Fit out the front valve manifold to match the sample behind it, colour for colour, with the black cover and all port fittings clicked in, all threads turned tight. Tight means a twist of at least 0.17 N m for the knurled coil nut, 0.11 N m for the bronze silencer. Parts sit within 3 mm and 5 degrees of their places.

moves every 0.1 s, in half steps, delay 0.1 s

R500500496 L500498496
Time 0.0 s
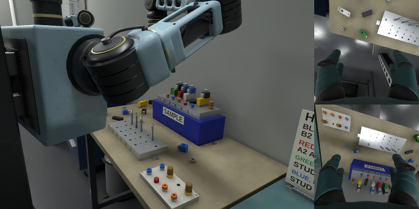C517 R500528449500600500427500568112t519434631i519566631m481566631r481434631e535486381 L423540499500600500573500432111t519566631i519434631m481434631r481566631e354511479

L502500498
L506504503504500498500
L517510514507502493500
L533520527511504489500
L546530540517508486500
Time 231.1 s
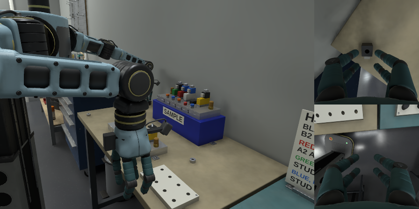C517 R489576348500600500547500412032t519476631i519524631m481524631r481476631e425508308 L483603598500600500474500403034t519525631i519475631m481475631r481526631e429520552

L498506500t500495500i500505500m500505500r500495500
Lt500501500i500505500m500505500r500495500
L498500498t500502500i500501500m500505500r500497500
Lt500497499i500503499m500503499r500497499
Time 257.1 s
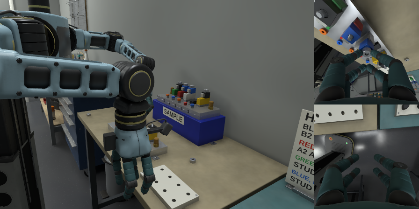C517 R489576348500600500547500412032t519476631i519524631m481524631r481476631e425509308 L484582469486593466593500463015t519516630i519485631m481493627r481506627e444510545

Re502502500 L484498506498656500500e562502438
L485498510500654500500e560500434
L487498511500654500500e557498430
L489496513502654500500e551492431
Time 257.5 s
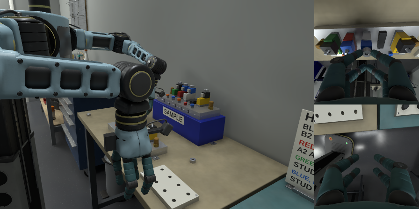C517 R489576347500600500547500412032t519476631i519524631m481524631r481476631e424508308 L482582471465593488529499404015t519516630i519484631m481493627r481506627e454510534

L493498515502656500500
L496498517502656500500
L500498516502656500500
L502498516502656500500
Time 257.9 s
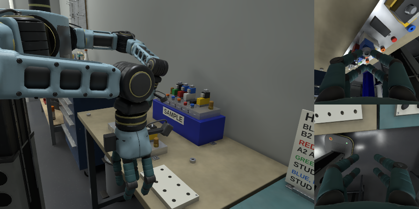C517 R489576347500600500547500412032t519476631i519524631m481524631r481476631e424508308 L482582473467593517453499412015t519516630i519484631m481493627r481506627e459509527

L505498514502654500500
L507498511502654500500e507470485
L511498509502654498500
L511498505502656498500
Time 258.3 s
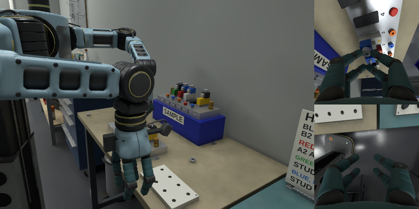C517 R489576347500600500547500412032t519476631i519524631m481524631r481476631e424509308 L485582475497593536400500493015t519515630i519484631m481493627r481506627e461504523

L512498503502656498500
L510498499502648498500t500493498i500513496m500503499r500497499
L508498499502610498500t500498500i500504499m500501500r500499500
Lt500501500i500499500m500499500r500501500
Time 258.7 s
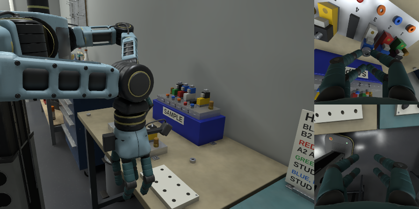C517 R489576347500600500547500412032t519476631i519524631m481524631r481476631e425509308 L487582474526593526428500569016t519515631i519483631m481493627r481506628e458499528

L501498506502482500500t500503500i500497500m500497500r500503500
L495498509502418500500t500504500m500497500r500503500
L489498507500376500500i500499499m500497500r500503500
L484498504500360500500t500501500m500496501r500505501
